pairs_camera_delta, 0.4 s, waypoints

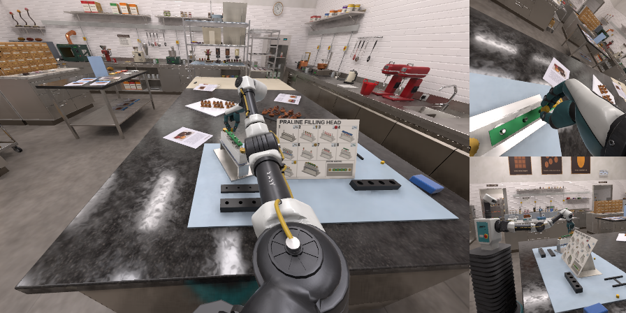R -15 -142 800, -3 81 58, -89 -28 35, 8, tips 15 34 125, 24 56 125, 6 58 126, -10 43 56, -22 42 50. Base. Head -58 34. Camera 563, 3 -81 -58

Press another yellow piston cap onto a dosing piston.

position x=-1 y=+6 z=+5 rotation rx=+0.0 ry=-0.1 rz=+0.0 grip=-8 thumb thumb_x=+0 thumb_y=+15 thumb_z=-4 index index_x=-1 index_y=-5 index_z=-2 middle middle_x=+0 middle_y=-9 middle_z=-4 ring ring_x=+0 ring_y=+0 ring_z=+0 little little_x=+0 little_y=+0 little_z=+0 | base forward=+0 left=+0 turn_left=+0.0
